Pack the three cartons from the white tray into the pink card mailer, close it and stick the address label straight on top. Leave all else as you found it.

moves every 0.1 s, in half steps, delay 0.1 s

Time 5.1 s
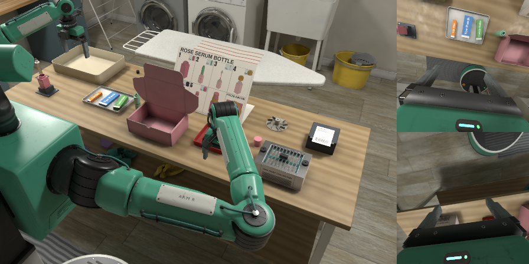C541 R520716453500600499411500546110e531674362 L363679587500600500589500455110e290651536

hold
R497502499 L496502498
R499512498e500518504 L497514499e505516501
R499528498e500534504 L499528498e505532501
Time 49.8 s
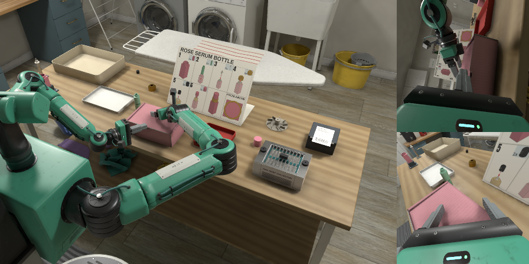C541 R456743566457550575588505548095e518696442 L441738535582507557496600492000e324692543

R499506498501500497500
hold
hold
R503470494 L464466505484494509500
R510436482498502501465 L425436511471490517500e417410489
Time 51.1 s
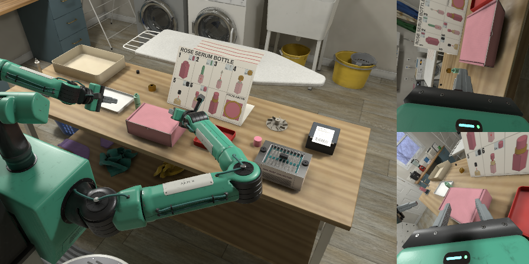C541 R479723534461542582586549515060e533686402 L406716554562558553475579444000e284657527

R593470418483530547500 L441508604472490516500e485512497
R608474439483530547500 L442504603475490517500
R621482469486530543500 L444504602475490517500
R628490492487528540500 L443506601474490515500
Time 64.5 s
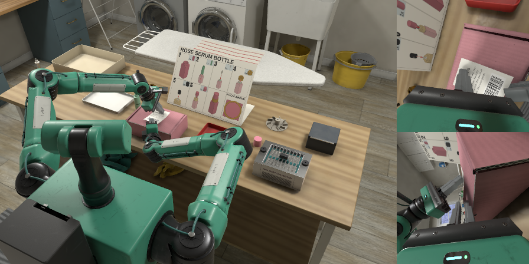C541 R447740541484509598502600492010e531692451 L455742565535589529472539412000e360666504

R559466426e569464467 L501506497
R571452431e575452458 L500492496
R572454432e578458452 L496480489500500500500
R560460444e567468456 L486482464
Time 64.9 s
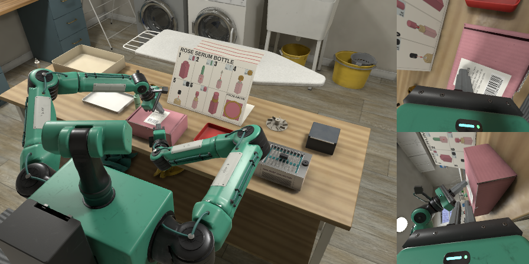C541 R458734526484509598502600491010e544684445 L455742564535589529472539412000e359667503

R543470459e545476466 L474492444e456504489
R522482478 L476512456e465522495
L490526483
R503498501 L501520497
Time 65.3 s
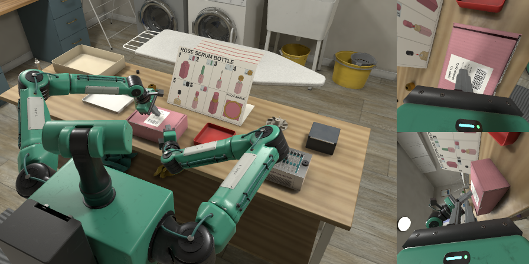C541 R467728517484509598502600491010e555679437 L451741556535589529473540412000e352667501

hold
hold
L501506497
L500492496
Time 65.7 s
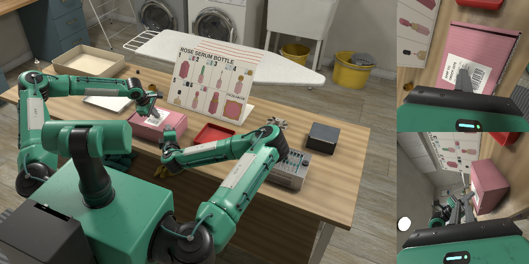C541 R467727517484509598502600491010e555679437 L451742556535589529473540412000e352668501

R501498497 L497480488
L486480464
L477492444
L479512457e479500492
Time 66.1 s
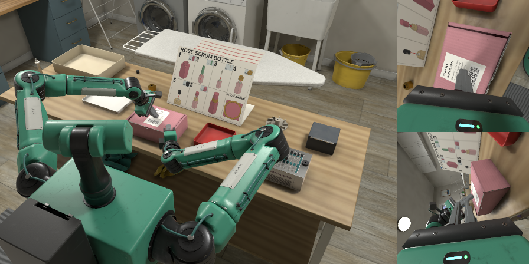C541 R468728517484509598502600491010e555679437 L449740551535589529472539412000e349667500

L492524482e498504501
L500520496
hold
hold
hold
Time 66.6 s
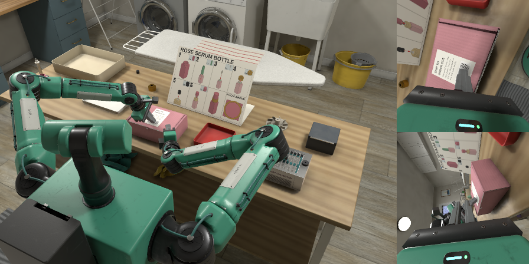C541 R467727517484509598502600491010e555679437 L447743547535589529473540413000e345667499

hold
hold
R504500500
hold
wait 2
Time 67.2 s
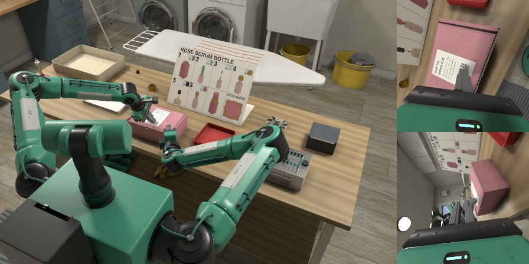C541 R468728517484509598502600491010e555679437 L447743547535589529473540413000e345667499

R514488485500500500540 L497480495
R529480471500500500540 L488454491498500501540
R534474464500498500540 L457442479500500500540
R532476463500498500540e534480466 L424448466500500500540e424494457
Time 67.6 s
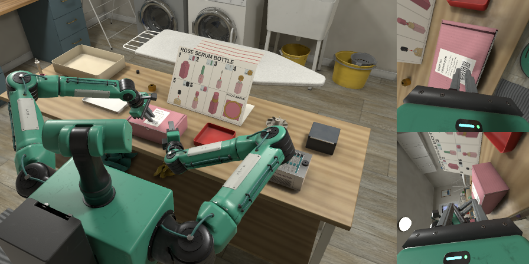C541 R472725514484509598502600491057e558677434 L445737546535589529472539412023e343666497

R529478467500500500540e530480468 L405458461500500500540
R528480472500502500524e525484471 L405462461500500500540
R523486480e519492477 L409466463501500502537e411546448
R515492486e512496486 L417468465
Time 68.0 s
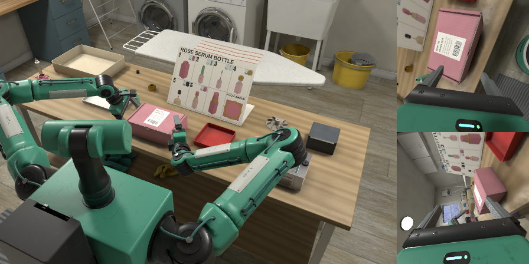C541 R478721507484509598502600491109e565673427 L425728538536589529473540412103e324667486

R508494493 L435476473
L459484482
L483492491
L495496496
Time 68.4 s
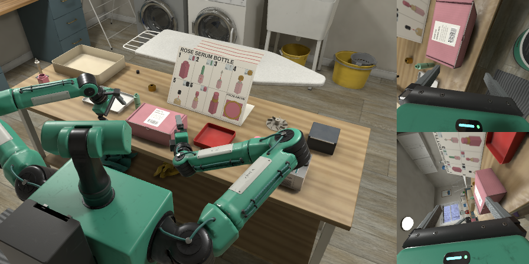C541 R479720506484509598502600491109e567672425 L413724533535589529473540412110e311675477

hold
hold
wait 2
L503496498
L505496497
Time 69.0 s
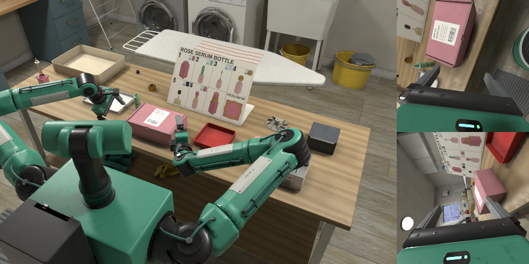C541 R479720506484509598502600491109e567672425 L413724533535589529472540412110e310675476

hold
hold
hold
hold
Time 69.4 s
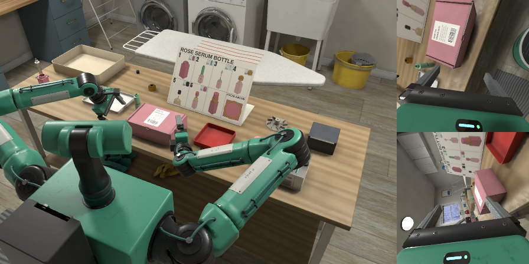C541 R479720506484509598502600491109e567672425 L413724533535589529472540412110e311675476

hold
hold
hold
hold
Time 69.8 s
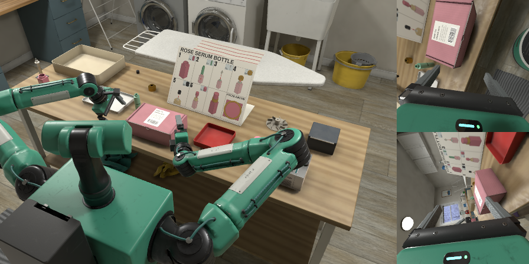C541 R479720506484509598502600491109e567672425 L413724533535589529472540412110e311675476

hold
hold
hold
hold
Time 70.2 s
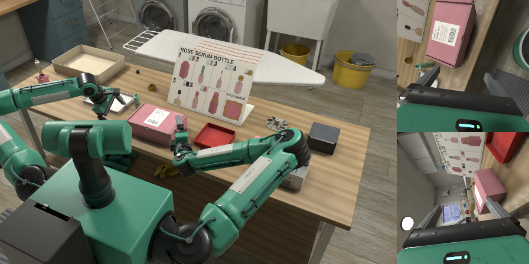C541 R479720506484509598502600491109e567672425 L413724533535589529472540412110e311675476

done
